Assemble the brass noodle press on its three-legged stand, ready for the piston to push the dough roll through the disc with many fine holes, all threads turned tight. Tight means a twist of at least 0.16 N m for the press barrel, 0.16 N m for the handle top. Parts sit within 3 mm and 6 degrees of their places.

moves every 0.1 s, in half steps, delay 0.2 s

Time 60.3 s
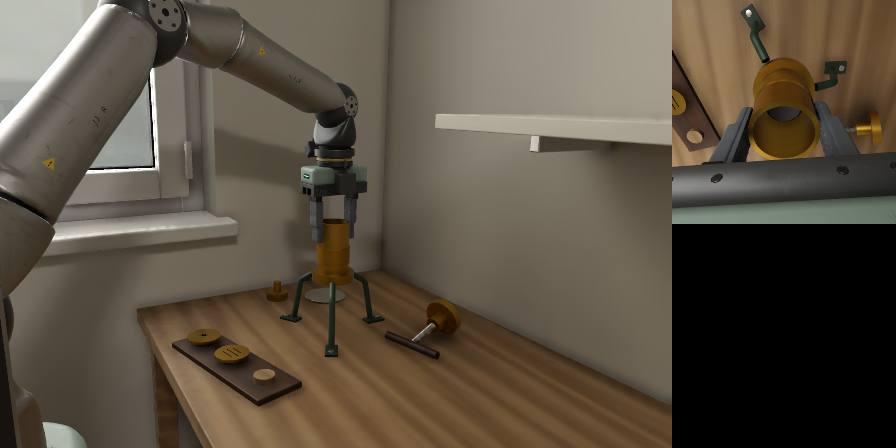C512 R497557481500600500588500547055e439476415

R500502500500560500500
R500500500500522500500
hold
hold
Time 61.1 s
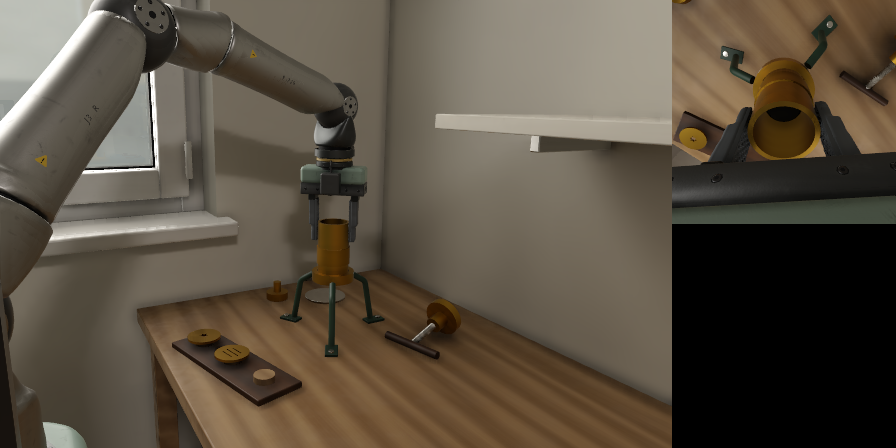C512 R497557481500600500599500485066e436477418

R502500498500396500500e526492481
R500500500500394500500
R500500500500392500500
R500500500500392500500
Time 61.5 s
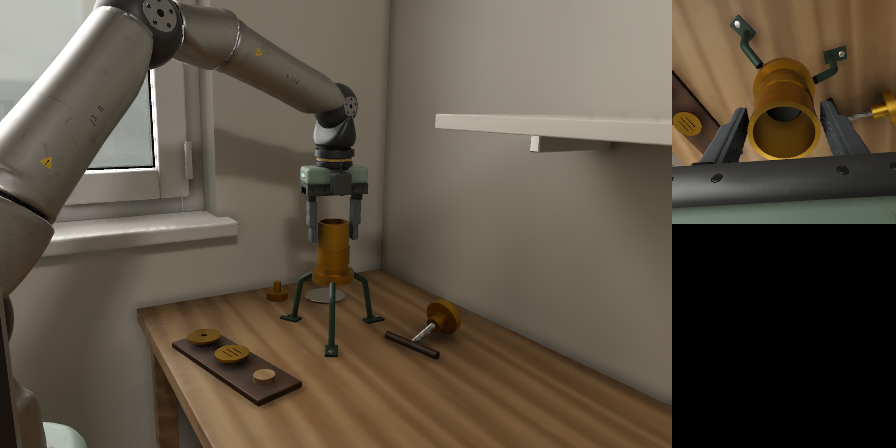C512 R497557481500600500590500543066e439476415

R500500500500394500500
R500500500500394500500
R500500500500394500500
R500500500500394500500
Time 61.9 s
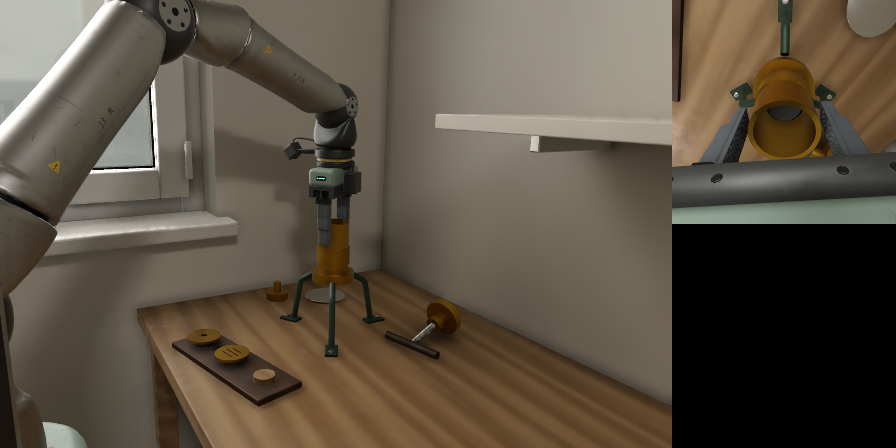C512 R497557481500600500531500595066e443475412

R500500500498392500500
R500500500498392500500
R500502500500394500500e526502485
R500500500500394500500
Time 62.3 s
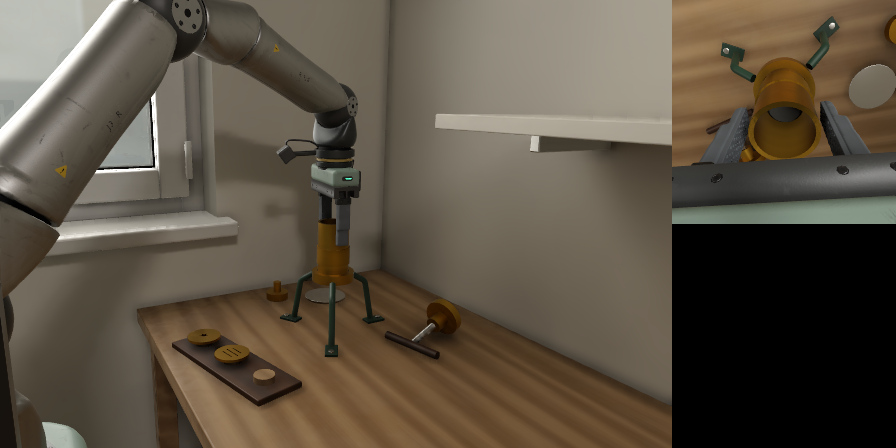C512 R497557481500600500452500588066e447475409

R500500500500392500500
R500500500500392500500
R500500500500394500500
R500500500500394500500
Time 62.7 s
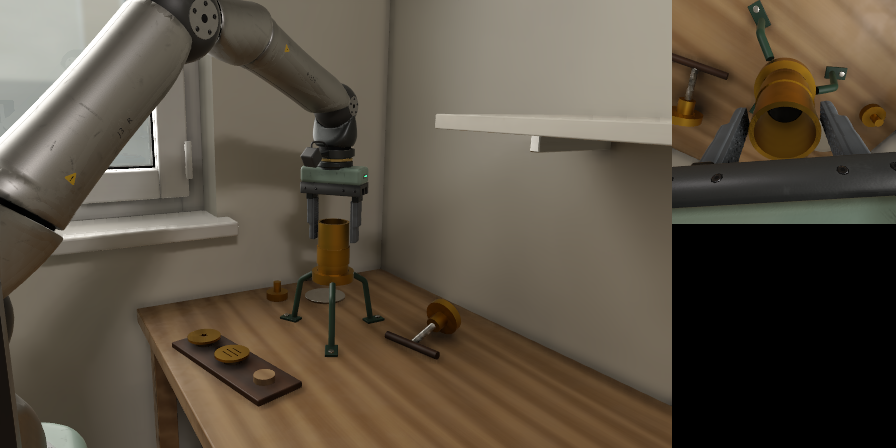C512 R497557481501600500406500535066e452475406

R500500500500392500500
R500500500500392500500
R500500500500394500500e526508487
R500500500500400500478
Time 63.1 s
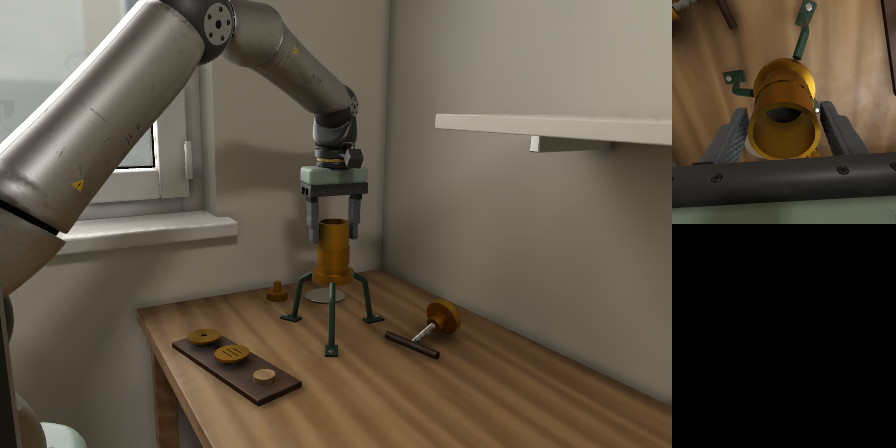C512 R497557481500600500415500447066e456476403

R502500498500434500500
R500500500500478500500
R500500500500536500500
R500500500500584500500
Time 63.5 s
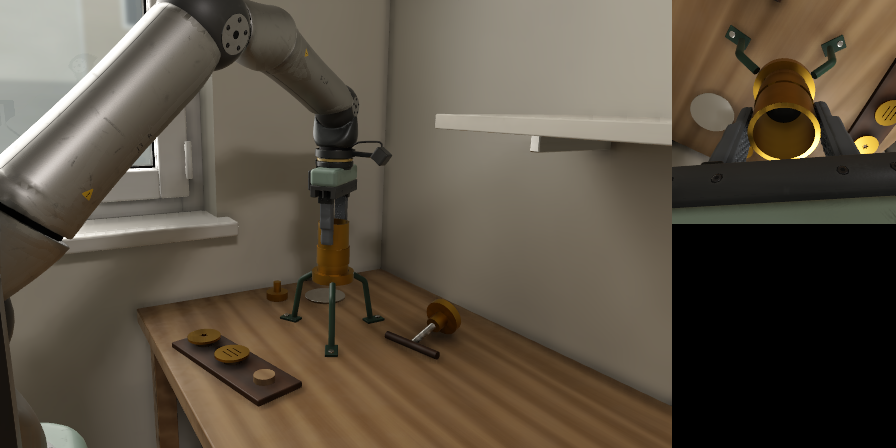C512 R497557481500600500468500405055e461477401

R500500500500606500500
R500500500500608500500
R500500500500606500500
R500500500500608500500
